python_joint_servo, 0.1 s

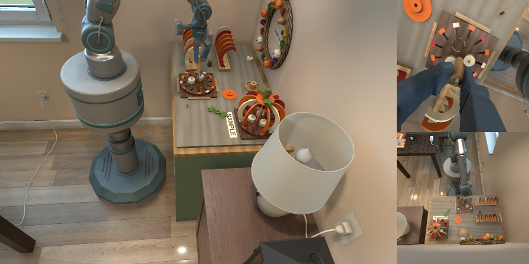R joints -10 22 125 1 34 -89, 449 77 1003, -1 1 -100, -99 -14 1, 18. Torso joints 256. Base. Camera 321 -988 1755, 10 63 -77, 99 -8 6
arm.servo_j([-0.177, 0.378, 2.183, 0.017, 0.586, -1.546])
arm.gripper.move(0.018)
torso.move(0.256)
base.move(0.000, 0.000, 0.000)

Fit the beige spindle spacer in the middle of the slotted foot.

arm.servo_j([-0.177, 0.459, 2.201, 0.025, 0.483, -1.554])
arm.gripper.move(0.000)
